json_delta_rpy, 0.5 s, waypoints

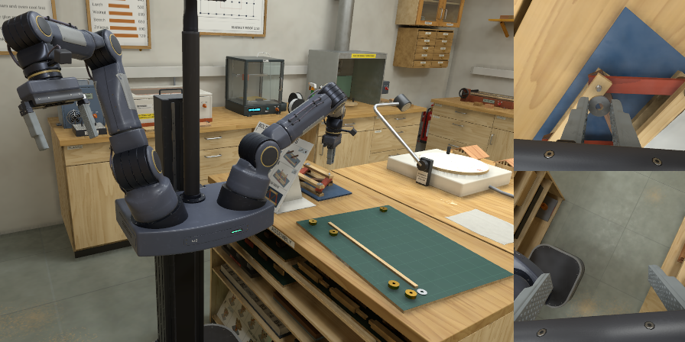R 254 -389 441, 35 20 -91, 50 -86 0, 110. L -155 716 125, 1 0 -100, 51 -86 0, 24. Base. Camera 1159 -488 675, -80 50 -33, 51 86 4

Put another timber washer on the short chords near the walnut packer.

{"right": {"position": {"x": 0.0, "y": 0.1, "z": 0.1}, "rotation": {"roll": 0.1, "pitch": 0.1, "yaw": 0.0}}, "left": {"position": {"x": 0.2, "y": 1.5, "z": -29.8}, "rotation": {"roll": 0.3, "pitch": -0.3, "yaw": 0.0}, "grip": 0.12}, "base": {"forward": 0.1, "left": 0.0, "turn_left": 0.0}}
